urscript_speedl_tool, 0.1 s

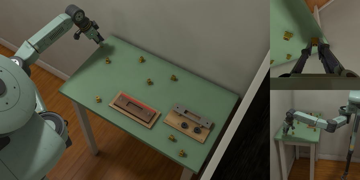R -203 1134 1087, 36 92 16, -41 0 91, 17. Base. Camera 1195, -1 83 56, 100 2 0

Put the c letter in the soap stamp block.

speedl(in_tool([-0.075, -0.072, -0.163, 0.19, 0.09, 1.16]), a=5)
rq_move(232)
set_base([0.000, 0.000, 0.00])
